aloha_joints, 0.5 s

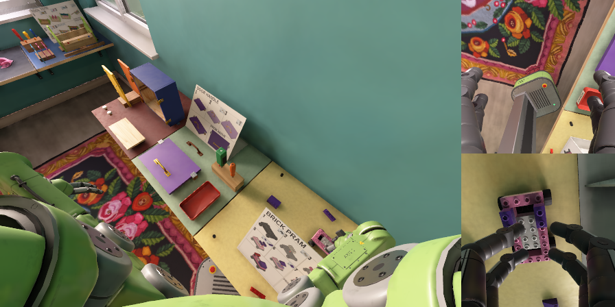R joints 55 -28 33 85 146 109 -38, 241 -418 104, 1 1 -100, -62 78 0, 29, tips 18 -23 147, 18 22 146, -18 20 146, -18 -21 146. L joints 62 -23 86 47 56 -143 148, 269 551 328, 0 0 -100, 90 -44 0, 126, tips 18 74 147, 18 -74 147, -18 -74 147, -18 74 147. Torso joints 835. Base. Camera 102 7 955, 56 4 -82, 8 -100 0
[1.081, -0.396, 1.499, 0.823, 0.983, -2.497, 2.586, 1.00, 0.018, 0.074, 0.147, 0.018, -0.074, 0.147, -0.018, -0.074, 0.147, -0.018, 0.074, 0.147, 0.958, -0.495, 0.577, 1.481, 2.546, 1.906, -0.672, 0.23, 0.018, -0.023, 0.147, 0.018, 0.022, 0.146, -0.018, 0.020, 0.146, -0.018, -0.021, 0.146, 0.835, 0.000, 0.000, 0.000]

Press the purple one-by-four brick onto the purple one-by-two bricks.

[1.082, -0.395, 1.498, 0.823, 0.983, -2.496, 2.585, 1.00, 0.018, 0.074, 0.147, 0.018, -0.074, 0.147, -0.018, -0.074, 0.147, -0.018, 0.074, 0.147, 0.894, -0.272, 0.457, 1.383, 2.670, 1.803, 0.146, 0.60, 0.018, -0.046, 0.147, 0.018, 0.046, 0.147, -0.018, 0.046, 0.147, -0.018, -0.046, 0.147, 0.835, 0.000, 0.000, 0.000]
